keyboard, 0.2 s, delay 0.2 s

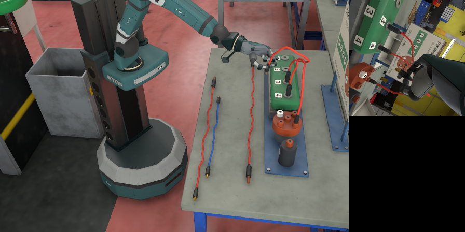R 292 784 1104, 34 30 -89, 94 -4 34, 1, tips 17 35 105, 19 57 107, 7 44 63. Base. Camera 1029, -5 67 74, 100 8 0

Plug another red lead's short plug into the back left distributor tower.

> d23 f24 s29 k2 e1 x1
